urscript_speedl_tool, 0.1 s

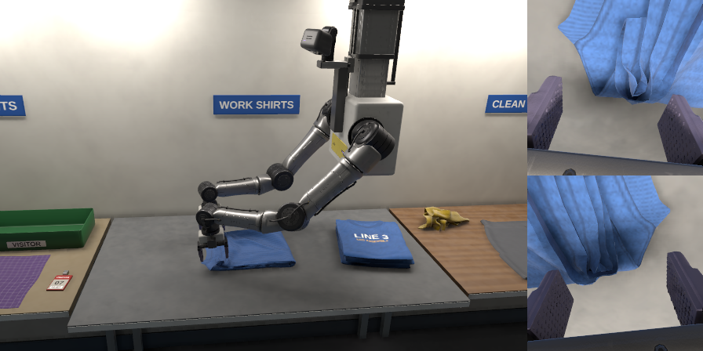R -203 884 1705, 10 99 2, -99 10 -13, 84. L -172 884 1478, 11 99 1, 99 -11 13, 86. Base. Camera 944, 1 35 94, 100 -2 0

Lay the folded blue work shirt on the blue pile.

speedl(in_tool([0.000, 0.011, 0.085, 0.00, 0.00, 0.00]), a=5) # right
rq_move(26) # right
speedl(in_tool([0.001, -0.011, 0.086, 0.00, 0.00, 0.00]), a=5) # left
rq_move(22) # left
set_base([0.000, 0.000, 0.00])
